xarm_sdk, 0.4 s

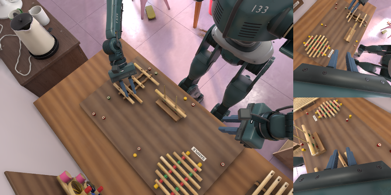R 529 -163 942, 27 65 -71, 92 -39 0, 25. L 431 214 1115, 17 -55 -82, -95 -30 0, 25. Base. Camera 679 217 1721, -21 -36 -91, -72 68 -10
right.set_servo_cartesian([528.8, -163.3, 942.2, -179.6, -44.5, 66.9])
right.set_gripper_position(196)
left.set_servo_cartesian([431.1, 213.8, 1115.1, 179.9, -35.2, -72.2])
left.set_gripper_position(192)
base.move(0.0, 0.0, 0.0)

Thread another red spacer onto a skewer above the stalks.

right.set_servo_cartesian([622.4, -194.8, 915.4, -180.4, -44.4, 52.2])
left.set_servo_cartesian([430.8, 213.9, 1115.1, 180.0, -35.3, -72.3])
base.move(-0.2, 0.0, 0.0)
